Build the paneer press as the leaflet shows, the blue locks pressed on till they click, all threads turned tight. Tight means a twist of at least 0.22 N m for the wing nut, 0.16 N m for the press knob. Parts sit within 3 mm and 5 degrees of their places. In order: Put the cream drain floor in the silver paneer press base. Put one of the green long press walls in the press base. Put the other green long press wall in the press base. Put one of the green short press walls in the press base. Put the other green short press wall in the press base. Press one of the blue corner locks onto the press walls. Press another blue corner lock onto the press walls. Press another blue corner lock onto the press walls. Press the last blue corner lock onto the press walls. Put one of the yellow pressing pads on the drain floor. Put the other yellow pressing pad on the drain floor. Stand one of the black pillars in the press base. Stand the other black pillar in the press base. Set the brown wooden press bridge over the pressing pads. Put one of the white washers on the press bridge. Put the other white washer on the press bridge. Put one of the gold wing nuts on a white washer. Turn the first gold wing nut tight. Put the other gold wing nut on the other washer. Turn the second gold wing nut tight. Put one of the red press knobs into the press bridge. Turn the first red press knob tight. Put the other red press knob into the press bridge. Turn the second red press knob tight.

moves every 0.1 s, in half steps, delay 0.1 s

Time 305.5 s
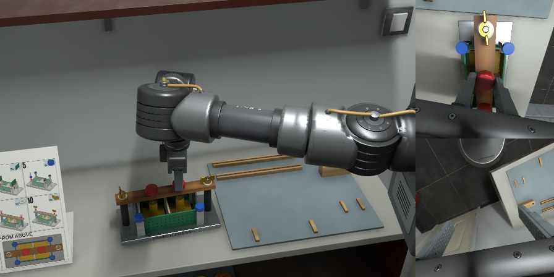C536 R652658521500600500400500501110e705561489 L481738522500600500503500400031e479643467

hold
L500498500500472500500
L498496499500428500500
L496498499500388500500
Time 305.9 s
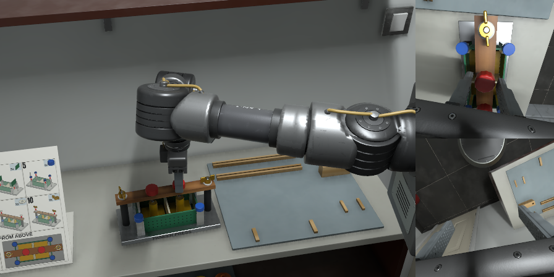C536 R652658522500600500400500501110e705561489 L481738522500600500507500400041e479644467

L498498499500372500500
L498500499500368500500
Re500502500 L500500500502368501500e501496498
L500500500502368501500
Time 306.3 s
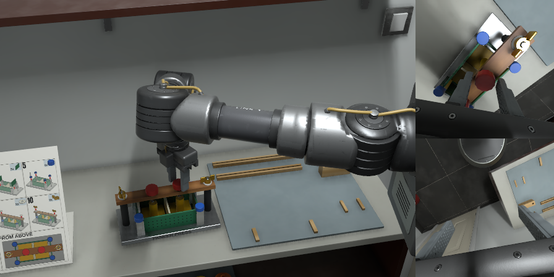C536 R652658522500600500400500501110e705561489 L480738522500600500575500434041e479644467

L502498501500368500500
L500498500500368500500
L500500500500368500500
L501500498500368500500
